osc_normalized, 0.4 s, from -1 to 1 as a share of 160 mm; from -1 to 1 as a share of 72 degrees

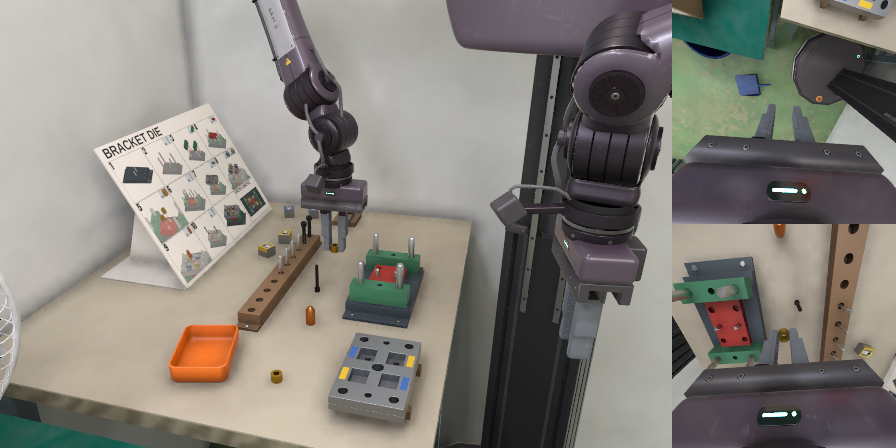R 109 -334 89, 0 0 -100, 38 -92 0, 15. L 299 139 186, 1 0 -100, -86 -50 0, 24. Camera 841 251 531, -72 -57 -39, -62 79 -1

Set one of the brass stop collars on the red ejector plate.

[-0.142, 0.405, -0.057, 0.000, 0.000, 0.000, 1.00, 0.000, 0.000, 0.000, 0.000, 0.000, 0.000, 0.56]
